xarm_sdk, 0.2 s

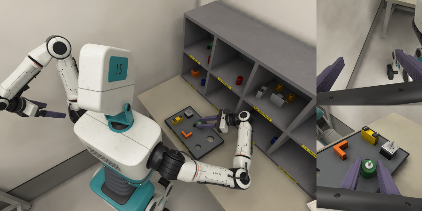R 433 -215 882, -17 81 -56, 98 21 0, 37. L -2 401 1101, 53 2 -85, 4 -100 0, 128. Camera -202 -383 1847, 51 36 -78, 53 -85 -5
right.set_servo_cartesian([432.6, -214.5, 881.6, 179.9, -56.1, 102.2])
right.set_gripper_position(243)
left.set_servo_cartesian([-1.6, 401.4, 1101.3, 179.9, -32.1, 2.5])
left.set_gripper_position(850)

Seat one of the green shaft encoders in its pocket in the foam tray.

right.set_servo_cartesian([432.6, -214.4, 876.0, 180.0, -55.6, 102.1])
right.set_gripper_position(0)
left.set_servo_cartesian([-1.6, 401.4, 1101.3, 179.9, -32.2, 2.4])
